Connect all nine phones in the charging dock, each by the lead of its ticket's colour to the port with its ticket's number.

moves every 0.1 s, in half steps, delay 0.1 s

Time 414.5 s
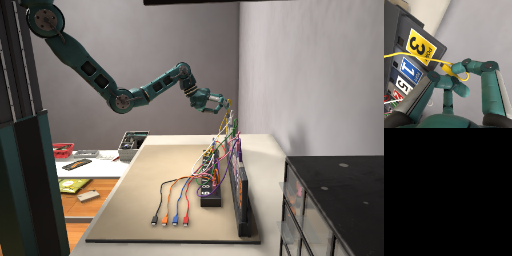C516 R535565542592538494538408500024t500530606i514508636m486508636e432548519

R500504498
R500504500
hold
R500504502
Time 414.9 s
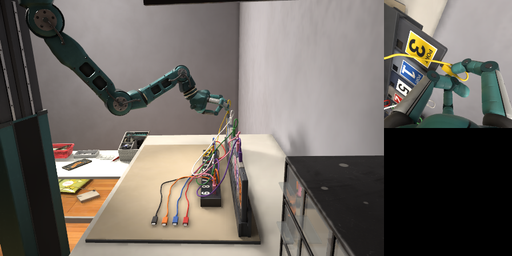C516 R535566542593536496536407497024t500530606i514508636m486508636e431549517

hold
hold
R500502498
R500504498
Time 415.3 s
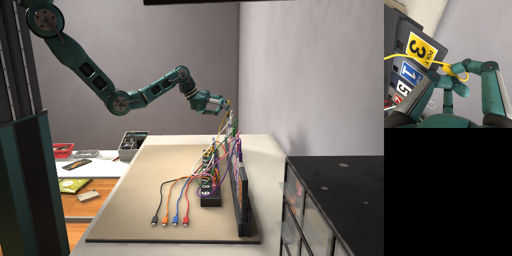C516 R535566542593536496536407497024t500529606i514508636m486508636e431549518

hold
R500506500
hold
hold
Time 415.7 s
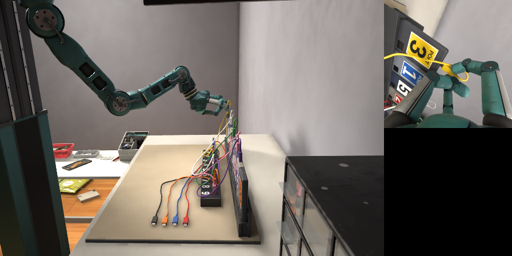C516 R535566542593536496536407497024t500530606i514508636m486508636e430549517

R500506500500500500500
hold
hold
R500506500
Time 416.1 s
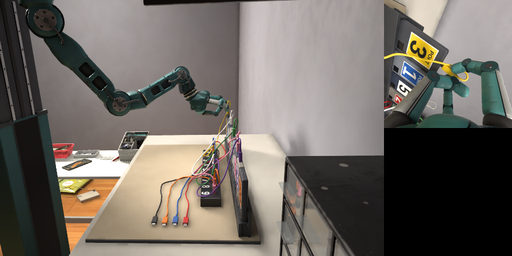C516 R535566542593535496535406497024t500529606i514508636m486508636e430549517

R500510500
R500512500
R500514500
R500514500
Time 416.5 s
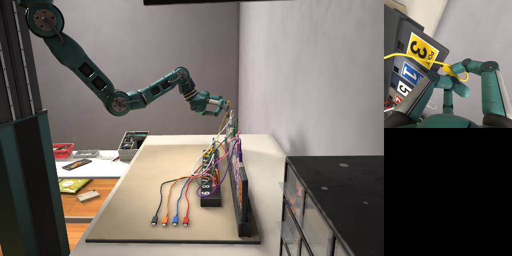C516 R535567542594535496535406497024t500530606i514508636m486508636e430549517

R500516500
R500518500
R500518500
hold
